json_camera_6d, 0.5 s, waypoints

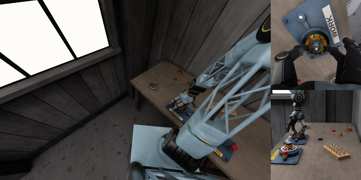R 428 135 837, 0 59 81, -99 13 -9, 60, tips 0 -44 176, 30 95 176, 0 40 178, -30 94 176. Base. Camera 1689, 0 -58 -81
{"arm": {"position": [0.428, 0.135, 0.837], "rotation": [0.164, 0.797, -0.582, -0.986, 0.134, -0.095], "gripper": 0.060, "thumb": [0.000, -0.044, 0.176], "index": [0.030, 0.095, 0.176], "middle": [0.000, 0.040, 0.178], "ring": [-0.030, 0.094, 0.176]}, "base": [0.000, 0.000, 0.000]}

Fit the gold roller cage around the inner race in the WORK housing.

{"arm": {"position": [0.428, 0.140, 0.845], "rotation": [0.165, 0.795, -0.584, -0.986, 0.135, -0.095], "gripper": 0.075, "thumb": [0.000, -0.051, 0.176], "index": [0.030, 0.121, 0.160], "middle": [0.000, 0.049, 0.178], "ring": [-0.030, 0.120, 0.161]}, "base": [0.000, 0.000, 0.001]}
